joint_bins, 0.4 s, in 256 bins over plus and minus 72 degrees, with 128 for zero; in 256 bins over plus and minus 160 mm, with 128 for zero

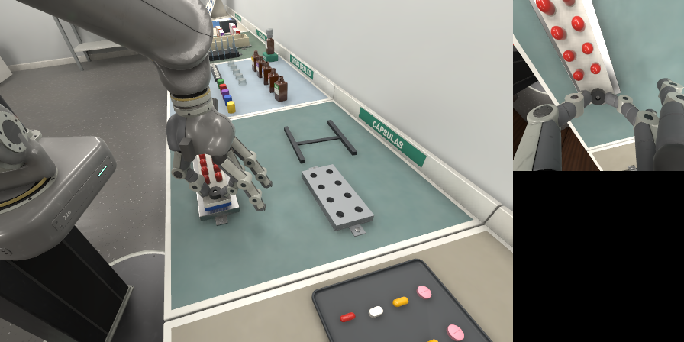R joints 69 32 88 132 -58 64 33, 431 43 59, 1 0 -100, 100 -9 1, 19, tips 0 -23 175, 30 101 174, 0 19 177, -30 95 176. Torso joints 666. Base. Camera 560 -308 407, -9 75 -65, 100 6 -6

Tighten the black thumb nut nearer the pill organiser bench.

128 128 128 127 129 129 127 43 128 103 138 128 130 128 128 163 145 128 128 128 128 128 128 128
